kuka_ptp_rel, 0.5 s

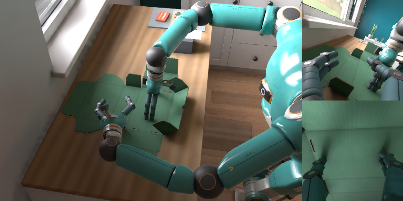R joints 113 36 -79 80 88 -83 -18, 558 -7 17, 5 0 -100, 6 100 1, 126, tips 0 -74 146, 12 73 147, -12 74 146. L joints 77 48 -31 59 138 -64 24, 674 106 123, 19 -98 -12, -94 -21 28, 67, tips 0 42 142, 12 -42 143, -12 -41 143. Torso joints 366. Base. Camera 402 896 951, 13 -70 -71, -99 -17 -1

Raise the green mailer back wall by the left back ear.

R: GRIP(115.4)
L: PTP_REL {A1 1.85, A2 -0.35, A3 -1.50, A4 -1.83, A5 -0.75, A6 1.60, A7 5.94}
L: GRIP(67.2)
